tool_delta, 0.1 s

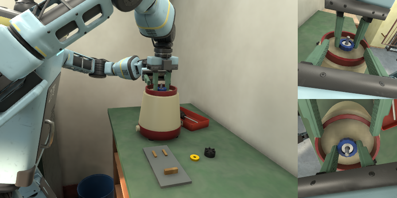R 56 205 804, 0 100 0, 93 0 37, 39. L 47 194 851, 18 15 -97, -98 0 -18, 75. Base. Camera 399, 1 30 95, 100 -3 0

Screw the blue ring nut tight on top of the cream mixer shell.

R499501500500500519490 L491500502500497501501 B500500500
